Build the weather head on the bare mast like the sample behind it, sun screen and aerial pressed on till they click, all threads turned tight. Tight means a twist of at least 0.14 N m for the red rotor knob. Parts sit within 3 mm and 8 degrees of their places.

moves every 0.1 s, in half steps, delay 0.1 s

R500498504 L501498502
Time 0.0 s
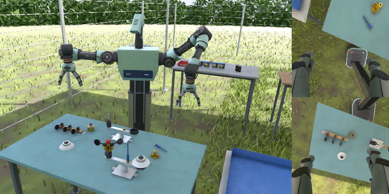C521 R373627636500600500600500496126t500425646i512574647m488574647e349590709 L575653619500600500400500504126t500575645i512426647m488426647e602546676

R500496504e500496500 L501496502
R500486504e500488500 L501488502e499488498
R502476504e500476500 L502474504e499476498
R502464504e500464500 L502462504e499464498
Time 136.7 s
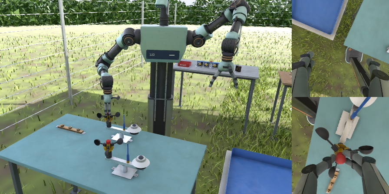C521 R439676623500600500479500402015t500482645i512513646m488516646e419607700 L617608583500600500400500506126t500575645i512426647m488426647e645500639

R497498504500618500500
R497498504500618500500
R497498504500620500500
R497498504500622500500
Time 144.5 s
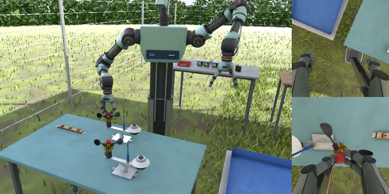C521 R438676623500600500414500551015t500481645i512514646m488513646e420607700 L617608583500600500400500506126t500575645i512426647m488426647e645500639

R501498502500590500500t500498500i500502500m500502500
R501500502500542500500t500498500i500503500m500503500
R499500503500482500500t500497500i500503500m500503500
R499498503500426500500t500497500i500503500m500503500
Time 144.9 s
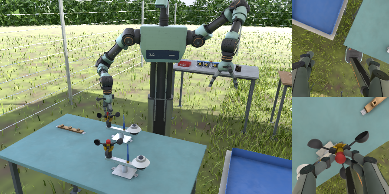C521 R438676623500600500449500586021t500478645i512517646m488516646e420607700 L617608583500600500400500506126t500575645i512426647m488426647e645500639

R501498502498392501500i500504500m500505500
R501498502498384501500t500499500i500504500m500505500
R501498502500384500500
R499498503500382500500i500502500
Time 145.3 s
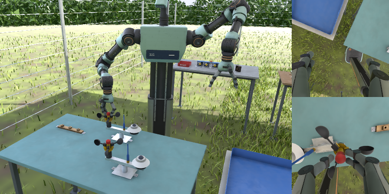C521 R438676623500600500402500518029t500476645i512522646m488522646e420607700 L617608583500600500400500506126t500575645i512426647m488426647e645500639

R499500503500380500500
R499498503500382500500
R501498502500382500500i500501500
R501498502500382500500
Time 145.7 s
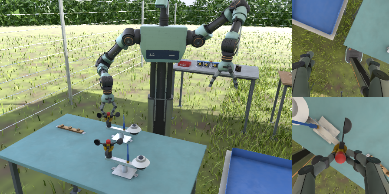C521 R438676624500600500422500438030t500476645i512523646m488523646e419607700 L617608583500600500400500506126t500575645i512426647m488426647e645500639

R501498502500380500500
R499498503500380500500
R499498503500380500500
R499500503500382500500
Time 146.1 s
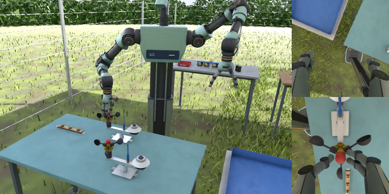C521 R438676624500600500496500400030t500476645i512523646m488523646e419607700 L617608583500600500400500506126t500575645i512426647m488426647e645500639

R499500503500382500500
R501498502500382500500
R501498502500380500500
R501498502498382501500
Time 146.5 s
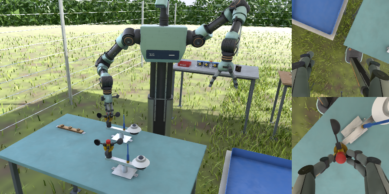C521 R438676624500600500572500430030t500476645i512523646m488523646e419607700 L617608583500600500400500506126t500575645i512426647m488426647e645500639

R499498503498380501500t500504500i500496500m500495500
R499498503500382500500
R498498501500410500500i500496500
R500500500500456500500t500504500i500496500m500495500
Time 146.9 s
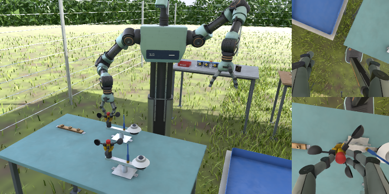C521 R438676624500600500600500496023t500479645i512520646m488519646e419606700 L617608583500600500400500506126t500575645i512426647m488426647e645500639

Ri500496500
Rt500504500i500496500m500495500
Rt500498500i500496500m500501500
R499498503500528500500t500498500i500496500m500501500
